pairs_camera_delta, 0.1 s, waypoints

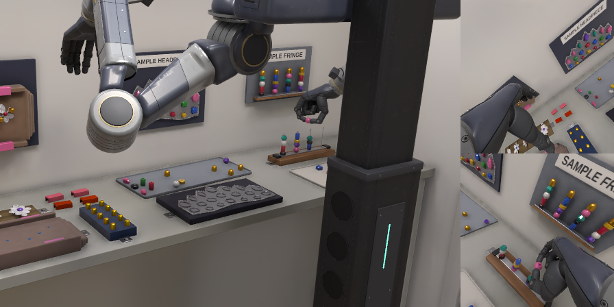R 235 -90 1950, -23 96 17, -79 -28 54, 5, tips 18 32 106, 18 60 108, 7 44 65, -10 42 57, -22 41 52. L -299 -174 1393, -5 95 31, 57 28 -77, 96, tips 15 12 123, 21 -106 124, 4 -106 125, -13 -107 122, -28 -104 102. Base. Camera 1434, 6 -95 -31

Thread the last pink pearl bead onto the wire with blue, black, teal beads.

R: position x=+10 y=+2 z=+5 rotation rx=+0.4 ry=-2.2 rz=-1.2 grip=-2 thumb thumb_x=+0 thumb_y=-1 thumb_z=+0 index index_x=+1 index_y=-3 index_z=-1 middle middle_x=+0 middle_y=+0 middle_z=+2 ring ring_x=+0 ring_y=-1 ring_z=+1 little little_x=+1 little_y=-1 little_z=+1 | L: position x=-1 y=+0 z=-1 | base forward=+0 left=+0 turn_left=+0.0
